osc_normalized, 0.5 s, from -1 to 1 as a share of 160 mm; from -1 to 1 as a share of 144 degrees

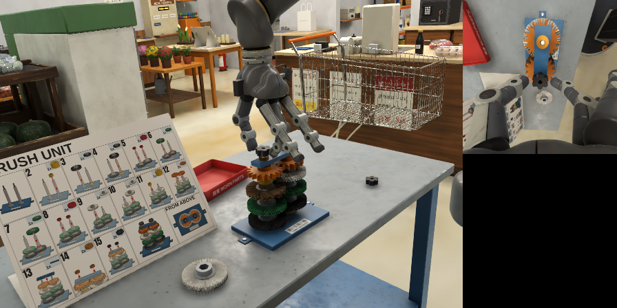R 481 326 1008, 0 0 -100, -98 -21 0, 42, tips 0 -34 175, 30 125 157, 0 32 178, -30 123 158. Base. Camera -225 771 1306, 83 -43 -35, -49 -87 -9

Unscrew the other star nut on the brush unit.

[0.001, -0.003, -0.004, 0.000, 0.000, 0.000, 0.62, 0.000, 0.054, 0.000, 0.000, 0.000, 0.000, 0.000, -0.064, 0.000, 0.000, 0.000, 0.000, 0.000, 0.000, 0.000]
